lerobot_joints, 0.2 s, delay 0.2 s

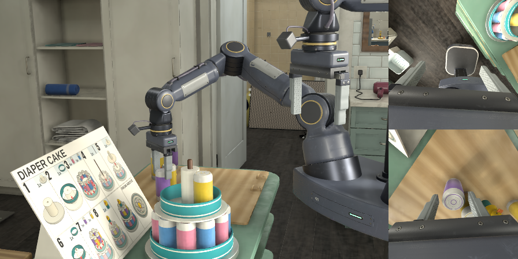R joints 65 47 60 88 -63 71 6, 458 -446 96, 0 1 -100, 5 -100 -1, 59. L joints -23 13 -1 85 -18 90 24, 416 161 375, 0 0 -100, 0 -100 0, 110. Torso joints 576. Base. Camera 1102 884 576, -48 -85 -23, -87 50 -2
{"right_j1.pos": 65.4, "right_j2.pos": 46.7, "right_j3.pos": 60.0, "right_j4.pos": 88.2, "right_j5.pos": -63.0, "right_j6.pos": 71.5, "right_j7.pos": 5.5, "right_grip.pos": 54, "left_j1.pos": -23.4, "left_j2.pos": 12.6, "left_j3.pos": -1.0, "left_j4.pos": 84.9, "left_j5.pos": -18.3, "left_j6.pos": 90.4, "left_j7.pos": 23.6, "left_grip.pos": 100, "t1.pos": 575.8, "forward.pos": 0.0, "left.pos": 0.0, "turn_left.pos": 0.0}

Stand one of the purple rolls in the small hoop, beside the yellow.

{"right_j1.pos": 65.6, "right_j2.pos": 46.4, "right_j3.pos": 60.0, "right_j4.pos": 88.9, "right_j5.pos": -63.3, "right_j6.pos": 71.0, "right_j7.pos": 5.9, "right_grip.pos": 31, "left_j1.pos": -23.4, "left_j2.pos": 12.6, "left_j3.pos": -1.0, "left_j4.pos": 84.9, "left_j5.pos": -18.2, "left_j6.pos": 90.4, "left_j7.pos": 23.6, "left_grip.pos": 100, "t1.pos": 575.8, "forward.pos": 0.0, "left.pos": 0.0, "turn_left.pos": 0.0}
